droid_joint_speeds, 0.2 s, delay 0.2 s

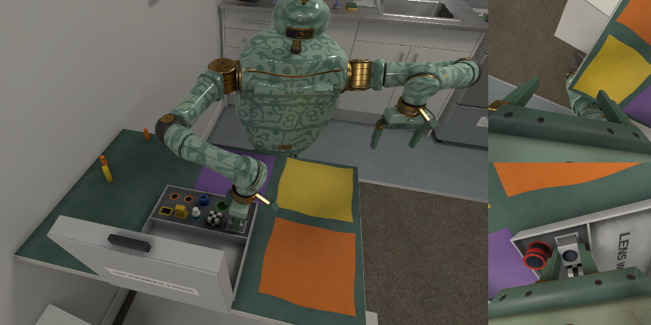R joints 98 34 -84 89 -142 125 -64, 569 -203 57, -4 -13 -99, 96 -28 0, 33. L joints 136 64 -97 125 155 -123 104, 410 275 208, 0 0 -100, 0 -100 0, 110. Torso joints 203. Base. Camera 1104 -216 798, -73 4 -69, 4 100 1

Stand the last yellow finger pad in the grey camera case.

[0.00, -0.01, 0.00, -0.01, 0.00, -0.01, 0.00, 0.56, 0.00, 0.00, 0.00, 0.00, 0.00, 0.00, 0.00, 0.00, 0.000, 0.000, 0.000, 0.00]
